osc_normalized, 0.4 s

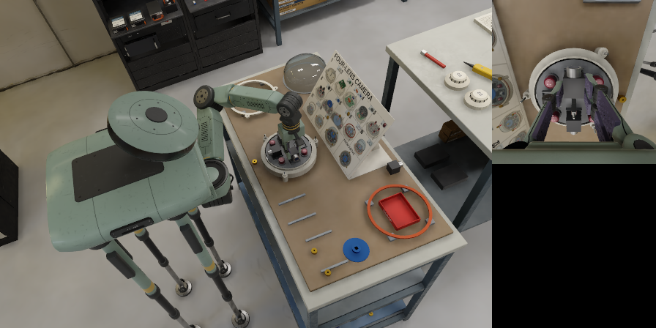R 556 69 108, 0 0 -100, -100 -1 0, 33. Base. Camera 236 -816 1312, 9 60 -80, 93 -33 -14

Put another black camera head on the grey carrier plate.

[0.001, 0.004, -0.061, 0.001, 0.000, 0.013, 0.60, 0.000, 0.000, 0.000]
